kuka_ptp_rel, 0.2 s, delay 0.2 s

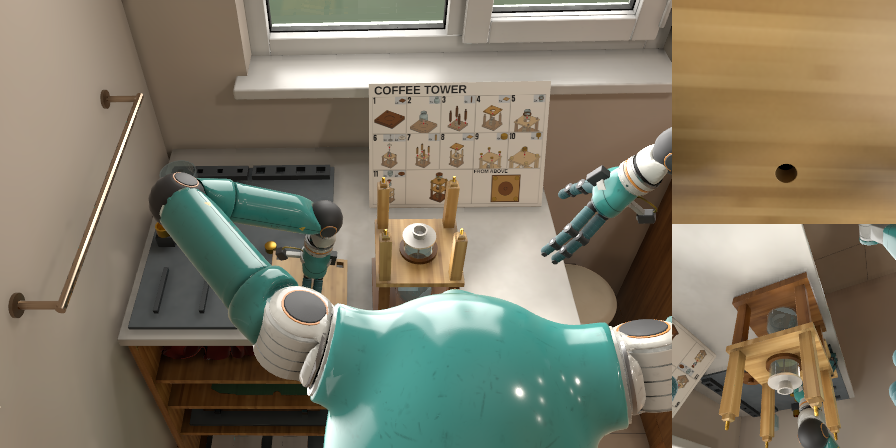R joints 61 86 -21 131 -61 76 79, 328 -172 1133, 14 53 -84, -97 24 0, 126, tips 0 -75 146, 12 74 147, -12 74 147. L joints 85 69 -101 116 -105 69 74, 379 293 822, 1 20 -98, 100 8 2, 126, tips 0 93 133, 12 -92 135, -12 -92 135. Torso joints 484. Base. Camera -471 96 1971, 67 10 -74, 11 -99 -4

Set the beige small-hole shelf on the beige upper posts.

R: PTP_REL {A1 0.04, A2 0.01, A3 0.02, A4 0.08, A5 0.01, A6 -0.01, A7 0.09}
L: PTP_REL {A1 -0.66, A2 1.89, A3 0.46, A4 0.45, A5 0.53, A6 -2.17, A7 -1.86}
